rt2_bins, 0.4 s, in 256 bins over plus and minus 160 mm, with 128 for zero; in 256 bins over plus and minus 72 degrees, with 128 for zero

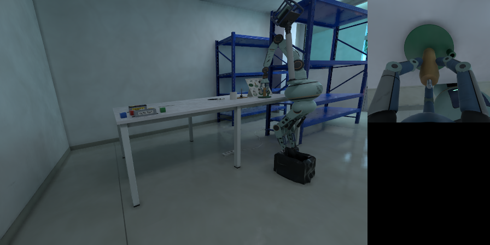R 256 148 842, -1 0 -100, -58 -81 0, 31, tips 0 -23 146, 21 13 146, -20 12 147. Base. Camera -1103 1966 947, 88 -41 -22, -44 -90 -7

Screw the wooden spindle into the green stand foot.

0 128 128 128 128 128 139 183 128 121 130 136 132 130 121 133 130 128 128 128
